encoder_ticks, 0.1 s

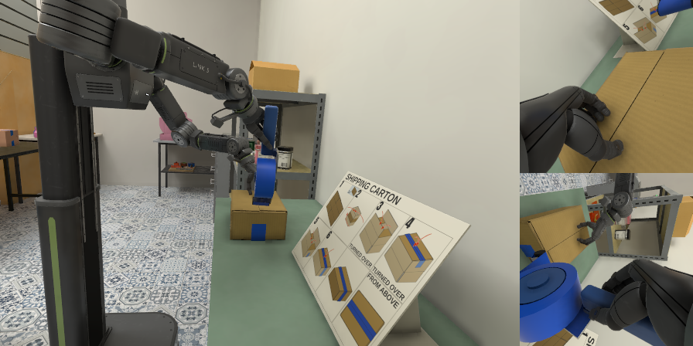R joints 68 74 -83 119 76 -28 -55, 512 -220 1094, 68 -4 -73, 4 100 -1, 16, tips 15 22 105, 18 52 105, 4 49 104, -10 47 100, -22 40 89. L joints 26 24 -47 89 28 -53 19, 521 68 876, -3 -8 -100, -90 44 -1, 39, tips 13 -17 104, 17 -69 105, 4 -69 104, -10 -71 102, -23 -73 92. Torso joints 863. Base. Camera 397 -970 1165, 12 97 -20, 99 -11 6
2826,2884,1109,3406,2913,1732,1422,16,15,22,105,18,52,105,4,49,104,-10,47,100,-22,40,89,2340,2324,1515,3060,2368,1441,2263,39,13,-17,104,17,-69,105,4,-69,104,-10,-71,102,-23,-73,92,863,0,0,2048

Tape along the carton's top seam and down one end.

2823,2857,1101,3389,2941,1731,1354,1,13,51,93,17,38,100,4,41,100,-10,44,99,-18,35,86,2336,2324,1513,3049,2369,1451,2259,47,12,-9,105,17,-70,105,4,-70,105,-10,-71,102,-23,-74,92,862,0,0,2048
